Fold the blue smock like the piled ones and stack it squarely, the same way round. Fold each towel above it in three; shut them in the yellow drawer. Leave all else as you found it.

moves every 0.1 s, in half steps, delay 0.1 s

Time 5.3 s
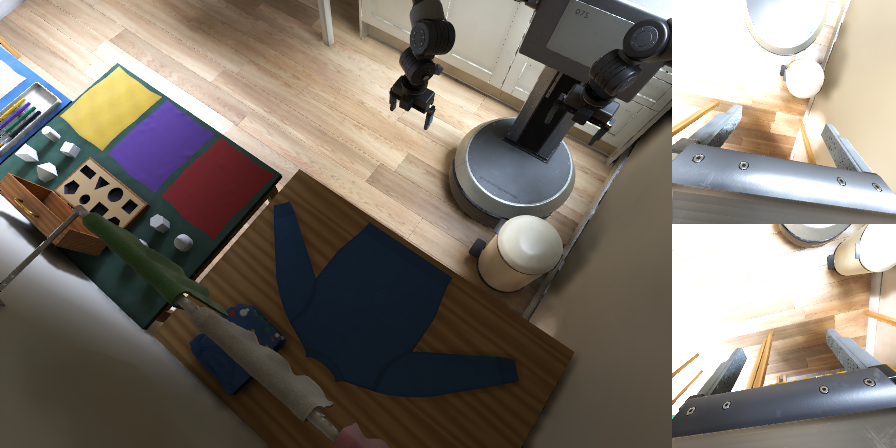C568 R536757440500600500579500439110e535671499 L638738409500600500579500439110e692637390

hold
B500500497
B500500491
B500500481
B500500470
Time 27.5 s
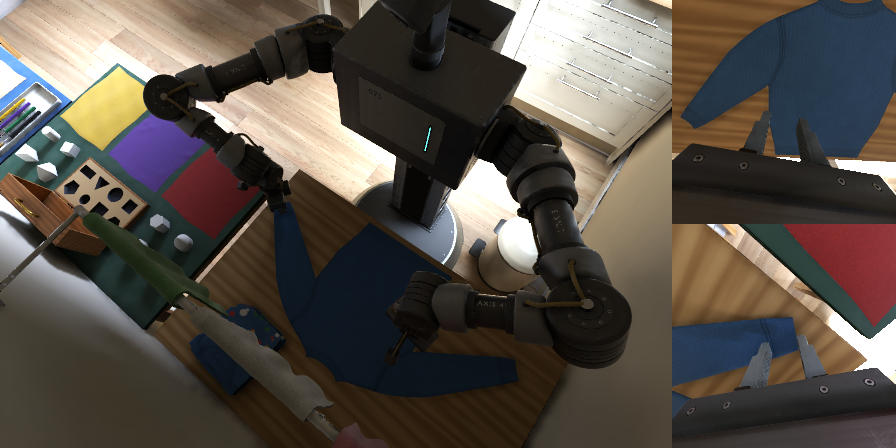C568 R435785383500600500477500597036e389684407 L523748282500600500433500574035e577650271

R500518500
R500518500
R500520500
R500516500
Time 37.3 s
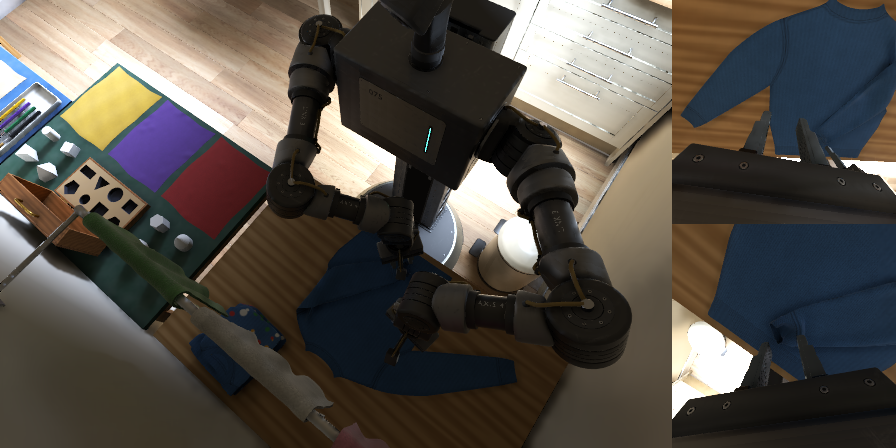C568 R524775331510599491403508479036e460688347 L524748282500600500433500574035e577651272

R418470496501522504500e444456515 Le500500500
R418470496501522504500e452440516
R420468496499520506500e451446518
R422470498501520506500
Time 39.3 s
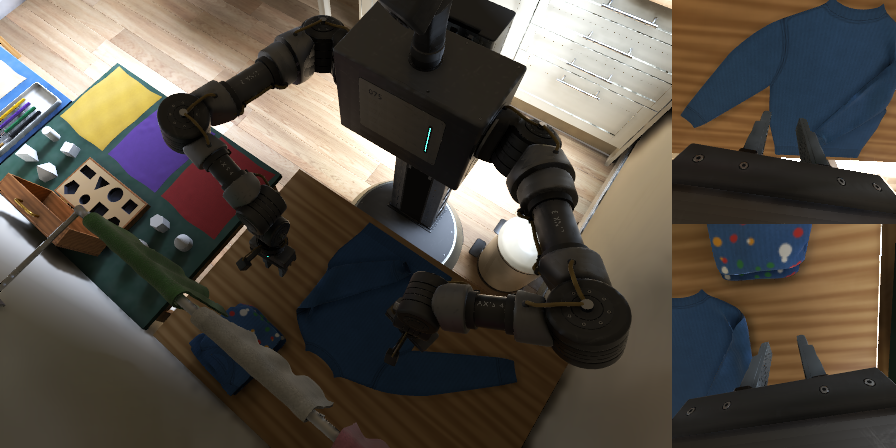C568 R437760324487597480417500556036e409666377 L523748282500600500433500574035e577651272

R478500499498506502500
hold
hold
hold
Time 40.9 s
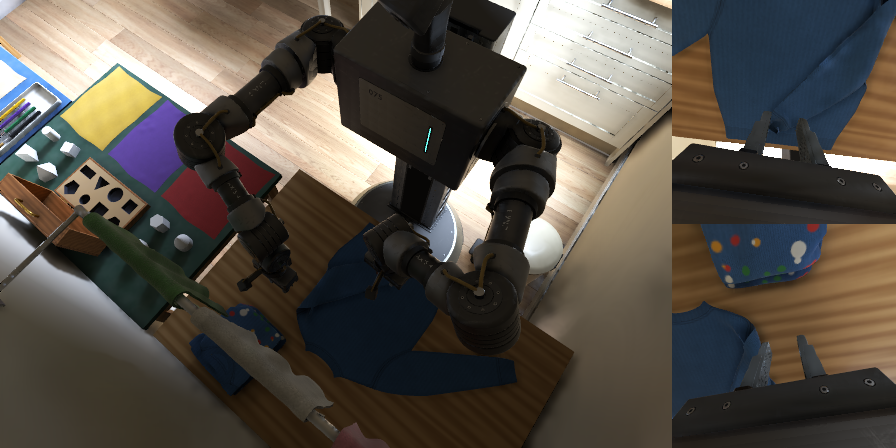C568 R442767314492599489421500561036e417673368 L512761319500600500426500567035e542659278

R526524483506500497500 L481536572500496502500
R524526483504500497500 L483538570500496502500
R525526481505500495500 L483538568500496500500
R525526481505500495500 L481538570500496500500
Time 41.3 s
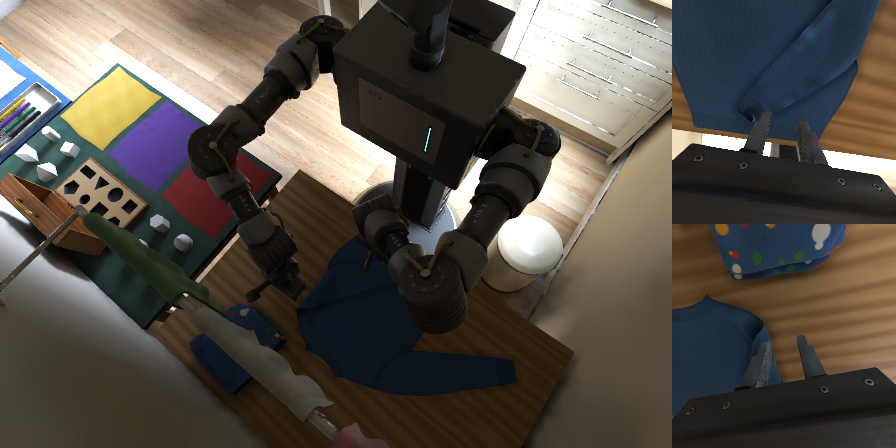C568 R447772311494600493421500561036e423677363 L508768335500600500424500565035e525666287

R522526483504500497500 L481540570500496500500
R524528483504500497500 L483540572500496500500
R525526481504500497500 L481538570500496500500
R524528483504500497500 L481538570
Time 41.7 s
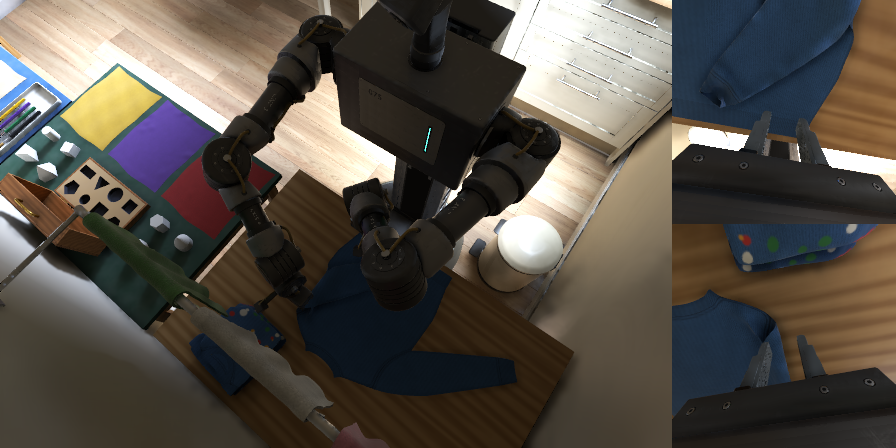C568 R452777307497600497421500561036e429682359 L504776349500600500422500563035e511675298

R522526483504500497500 L484538564500496500500e462560548
R515528490 L491534543e480558528
R504528497 L496528516e497544506
R500528500500500500500 L500524500e502526498
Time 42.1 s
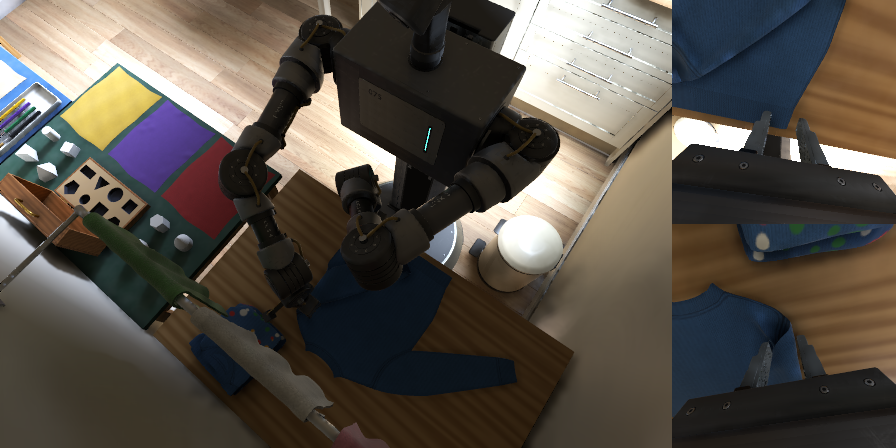C568 R456783304500600500421500561036e436687355 L501784362501600500421501561035e503686309

R500530500 L500524498
R500528500 L500524500
R500526500 L500524500
R502518500 L500516500
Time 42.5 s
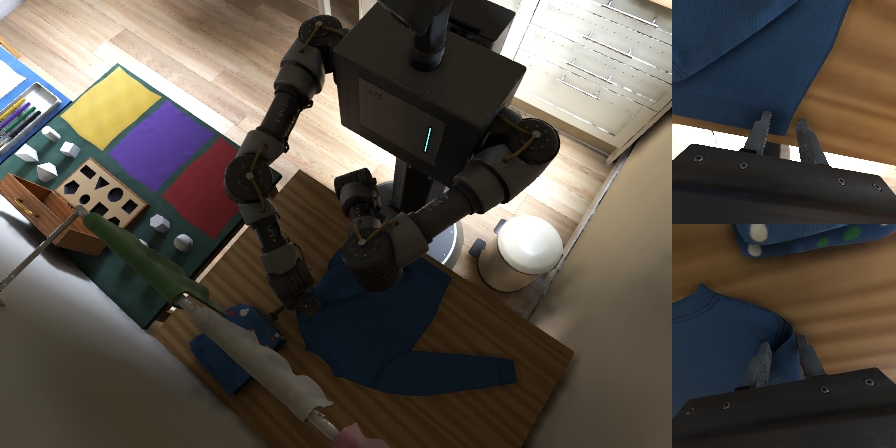C568 R456789304500600500421500561036e437691355 L501789362500600500421501561035e503691309

R500506500
hold
hold
hold
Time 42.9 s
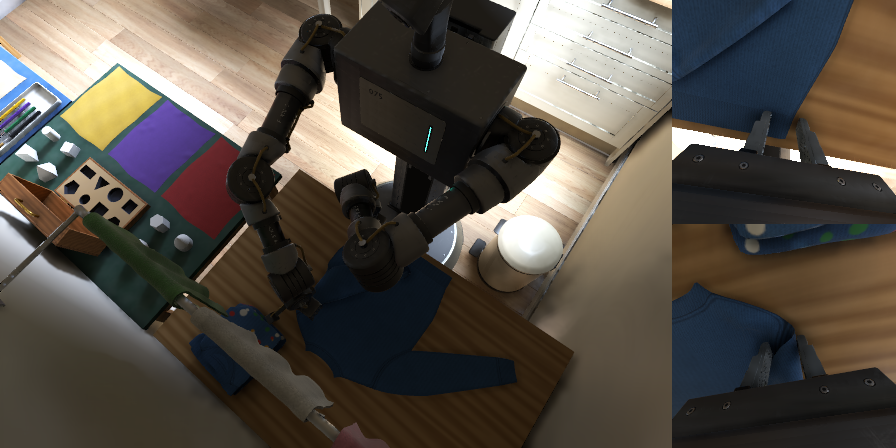C568 R456790304500600499421500561036e437692355 L501790362500600499421501561035e504693309

R500506500502500500497 L500504500502500502497
hold
hold
R498506502500500502497 L500504500500500500497
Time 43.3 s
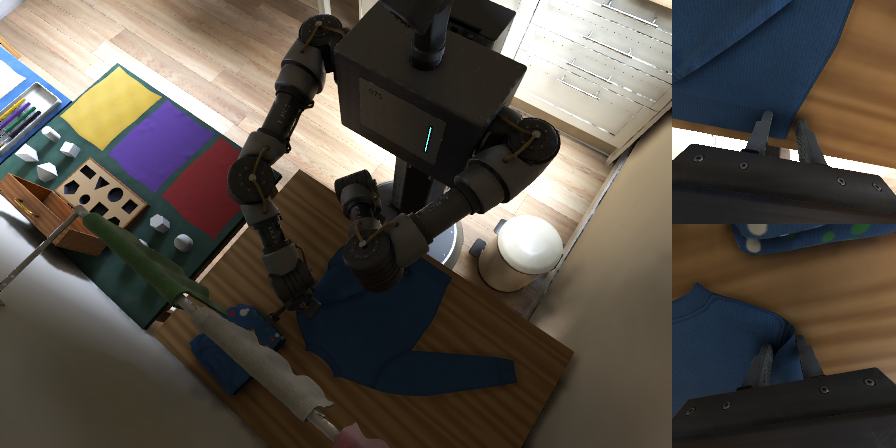C568 R456790304500600500421500561033e438692355 L501790362500600500421500561033e504693309

hold
R498504502502500500497 L498504500502500500497
R498506502502500500500
R498506502502500500497 L500504500502500500497
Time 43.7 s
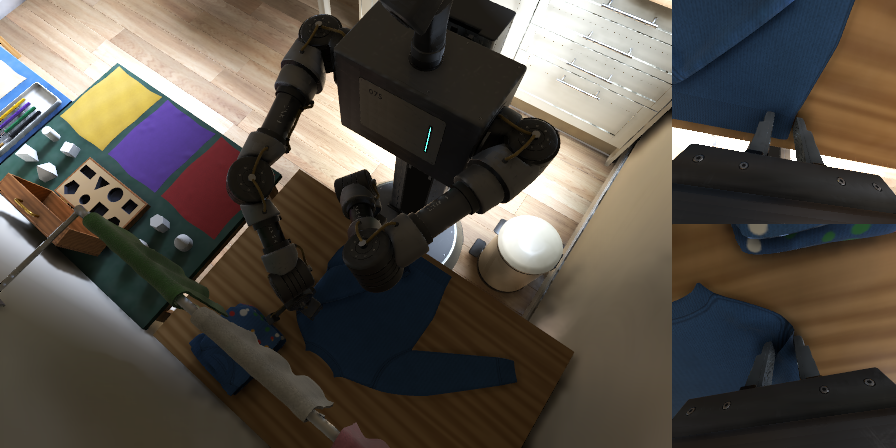C568 R456790303500600499421501561027e438692355 L501790362500600499421501561027e504693309

hold
R496506503502500502497 L498504502500500502497
hold
R498506502500500502497 L498504500500500500497
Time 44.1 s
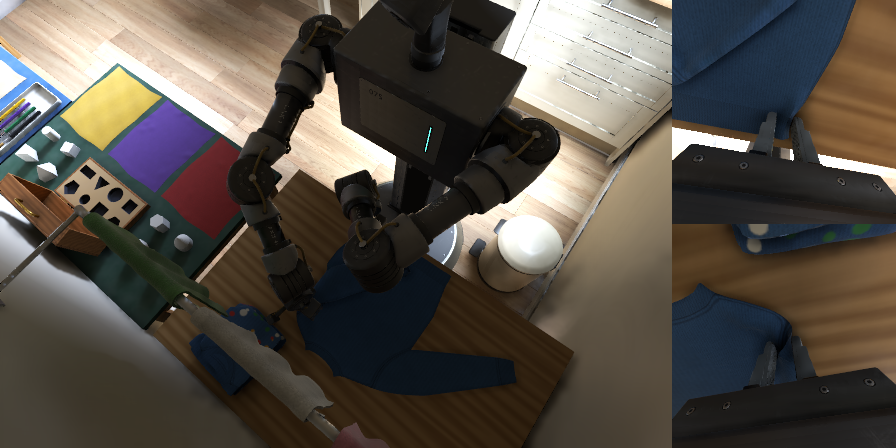C568 R456790303500600500421500561022e438692355 L501790362500600499421500561022e504693309

hold
R498506502502500500497 L498504500502500500497
hold
R496506503502500500497 L500504500502500502497
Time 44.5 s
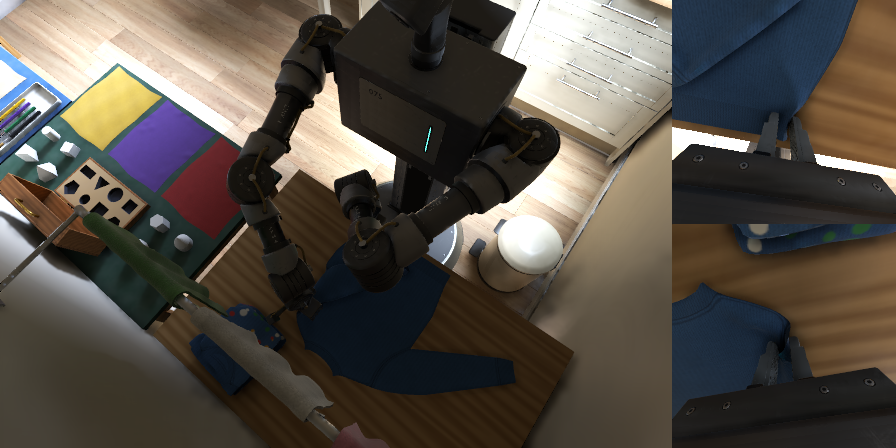C568 R456790303500600500421501561017e438692355 L501790362500600500421501561017e504693309

hold
R496506503500500502497 L498504502500500500497
hold
R498506502502500500497 L498504500500500500497
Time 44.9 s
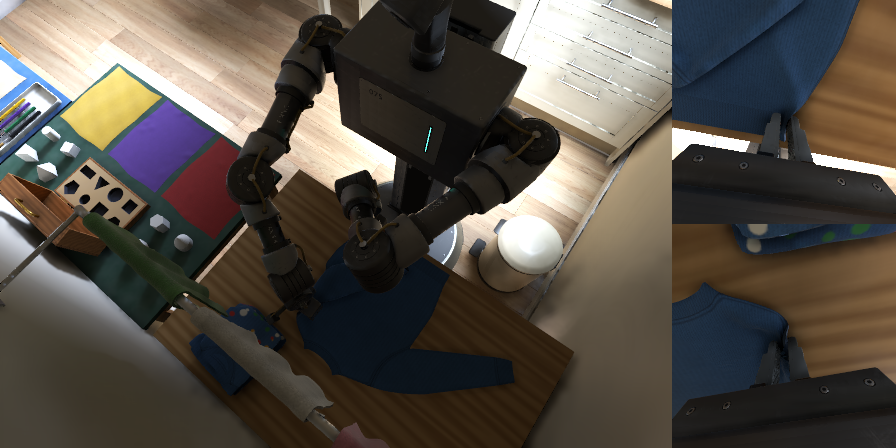C568 R456790304500600499421501561012e437692355 L501790362500600499421500561012e504693308

R498506502502500500500
R498506502502500500497 L500504500502500500497
hold
hold
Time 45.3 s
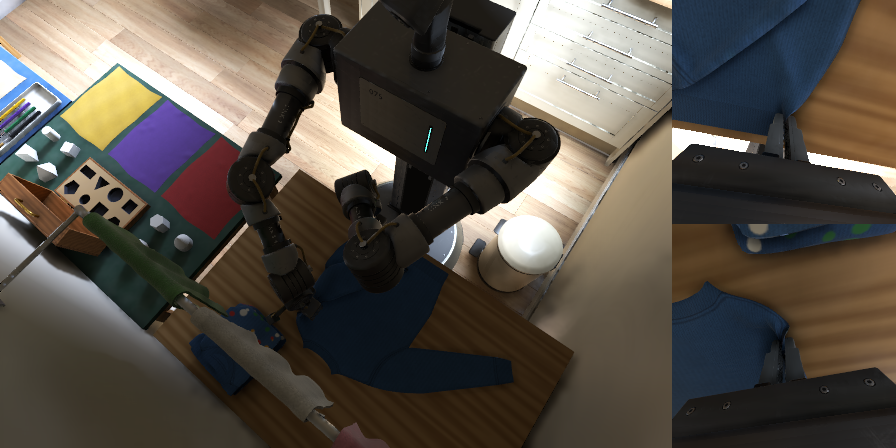C568 R456790303501600500421501561006e438692355 L501790362500600500421500561004e504693308

hold
hold
R493500507502500502492 L495498505500500502492
R490496513 L493494511502500502500
R490490517502500502497 L492490517
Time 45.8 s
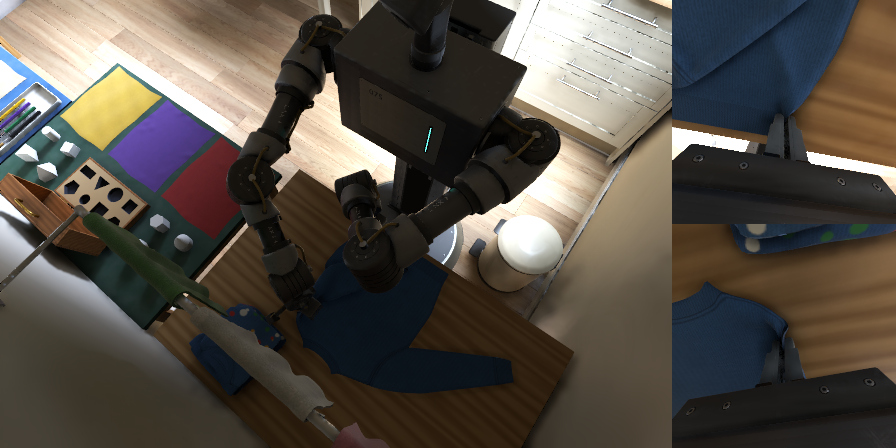C568 R456790304500600500421500561004e438692355 L501790362499600500421500561004e504693308

R490488517502500502500 L492488517502500502500
R485490522503500504500 L485490522503500504500
R480496528505500507500 L479496526505500507500
R474500529505500507500 L474500529505500507500
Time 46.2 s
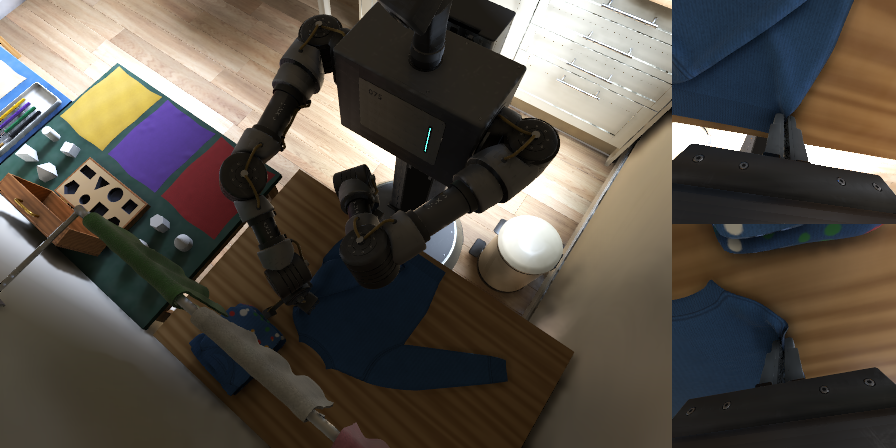C568 R453788308498600502421497561004e434690356 L498788366497600502421497561003e502692310

R472500531505500507500e483490510 L472500531505500507500
R472500531505500507500e485488508 L472500533505500507500e496520514
R472500531505500507500 L474500533505500507500e499528510
R470500529505500507500 L470500531505500507500e499526512
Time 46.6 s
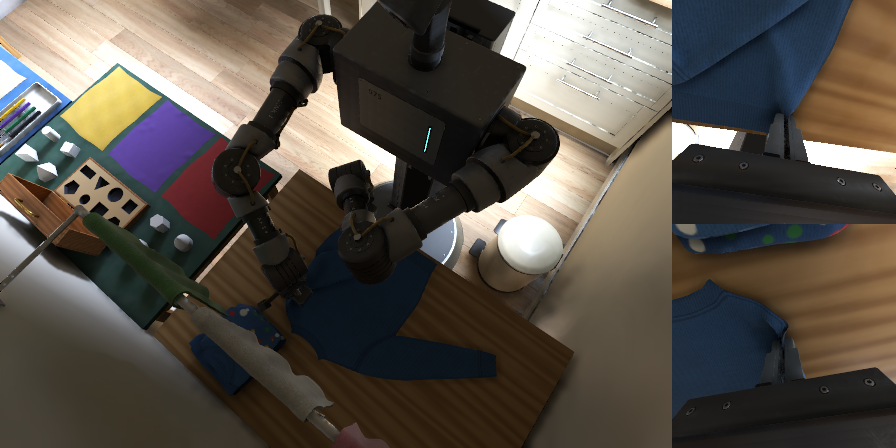C568 R448788314493600505421491561004e431688358 L493788373493600505421491561003e501694313

R466500530505500507500 L462500530505500507500
R462500530505500507500 L458500533505500507500
R462502532505500505500 L457500535505500507500
R462500530505500505500 L458500533505500507500
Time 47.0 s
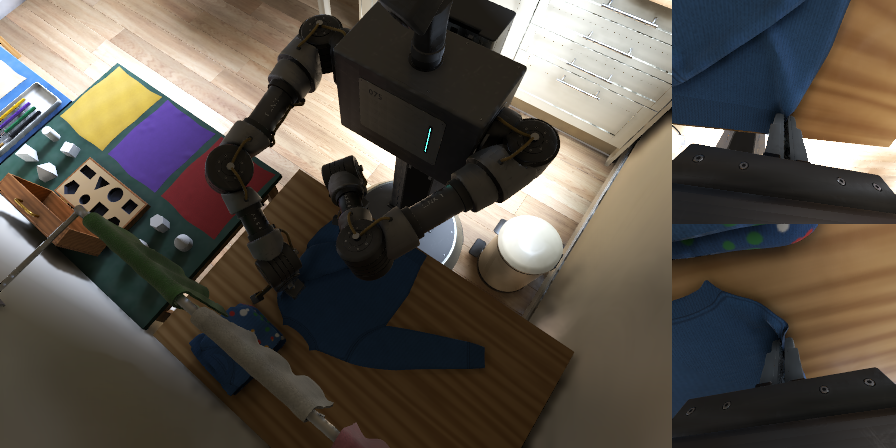C568 R441788320488599509422486560004e427687360 L485788379489599509422486560003e500697316

R462498530505500507500 L460500531505500507500
R462500530505500507500 L458500531505500507500
R464498528505500507500 L462496532505500507500e496520520
R482488516503500506500 L480488518503500506500e504522502
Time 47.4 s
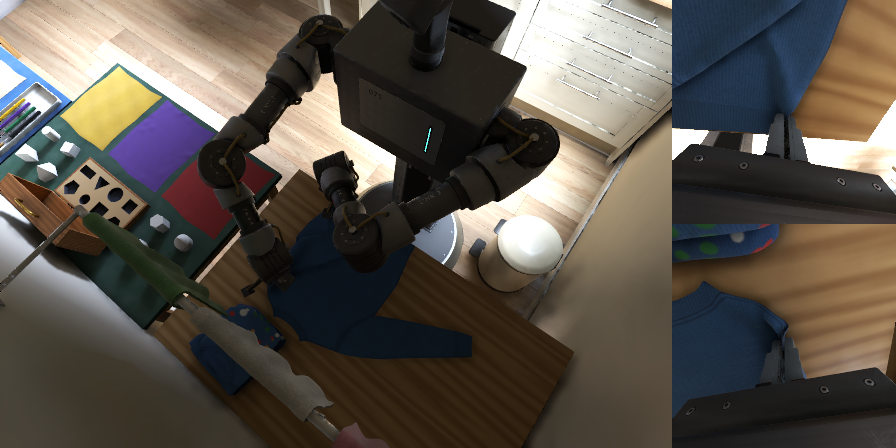C568 R433788326485598512422481560004e423686363 L477788385485598512422480560003e498699320

R500478500501500506500 L500478502505500507500e512514483
R513472490499500506500 L511472489505500507500
R516472488499500506500 L516472488505500507500
R520472484501498508500 L522474483507498511500
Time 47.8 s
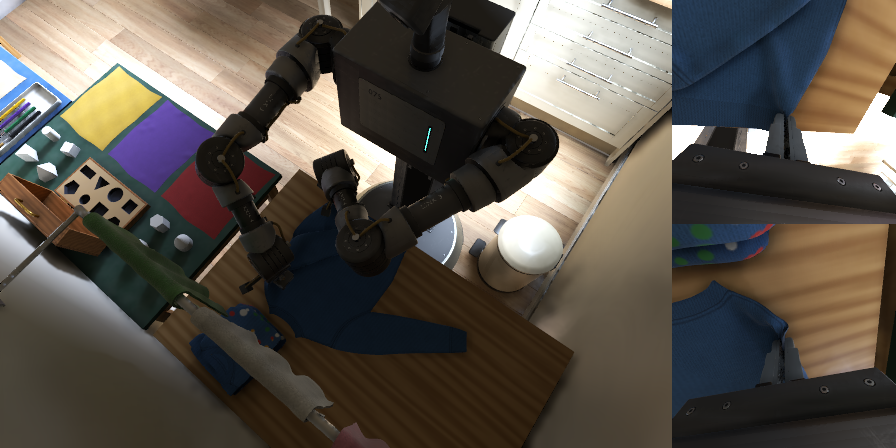C568 R433784326481597513423477560004e423684363 L476784386480597515423475559003e500701318

R524474483502498512500e546474468 L529476479510500513500
R529476477502500514500e563468462 L533476474512500516500
R533476474502500516500e563476464 L536476470514500516500
R535486474502500514500e563496468 L538486472514500516500
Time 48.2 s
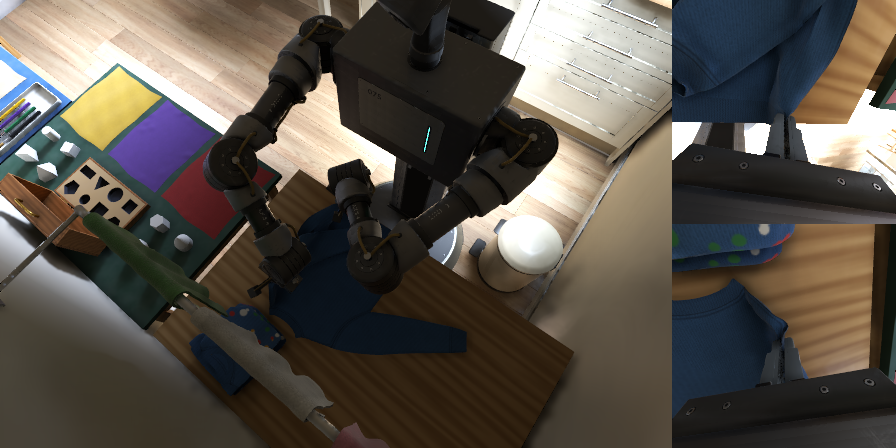C568 R437779322473595513425470559004e431679357 L482779381471593521426464557003e506701308

R533498474502498514500e566510468 L536500472512500516500
R533506474502498516500e575516467 L536508472512500516500
R535508474502500514500 L533508474512500516500
R525510481500500512500 L524510483510500513500
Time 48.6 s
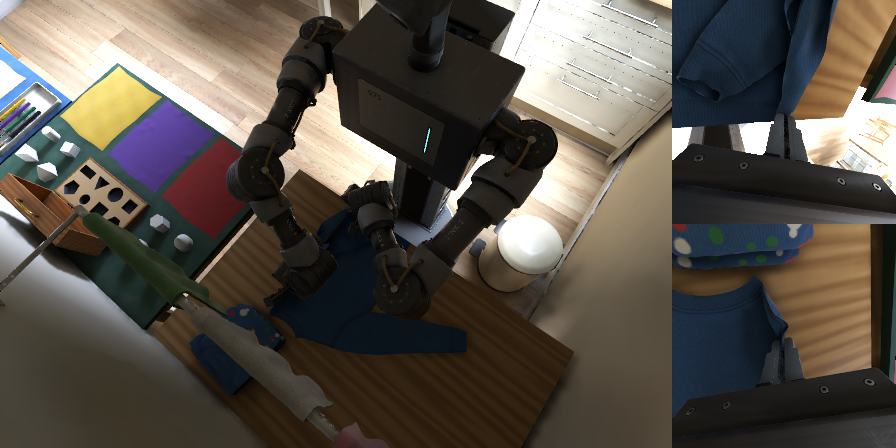C568 R444778317463592514428462558004e445679351 L489778376461587530431451553003e519708295

R511514491501500508500 L511512493507500509500
R500516500501498508500 L500516500505500507500
R496516501 L498516502505500507500
R493516505499500506500 L496518503505500507500
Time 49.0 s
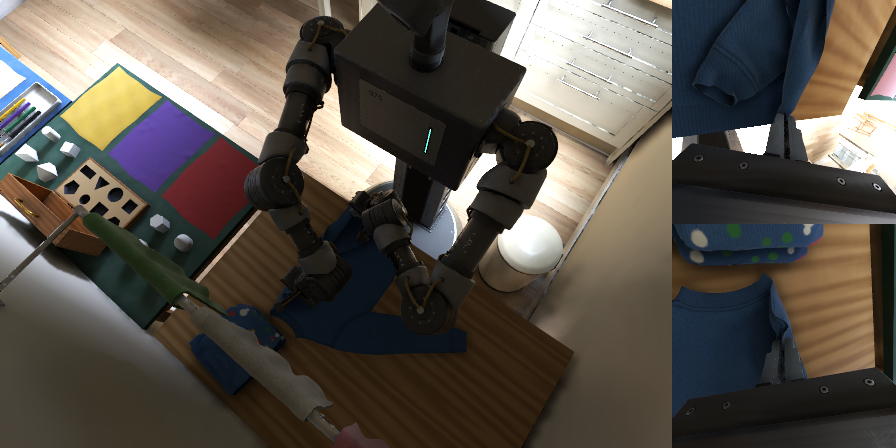C568 R447781315458589515430457558004e453683348 L491781374456584533434445551003e533718288

R489516509501500506500 L493516507505500507500
R486516512501500506500 L487516510505500507500
R484514514501500506500 L485514510505500507500
R489510511 L491508507
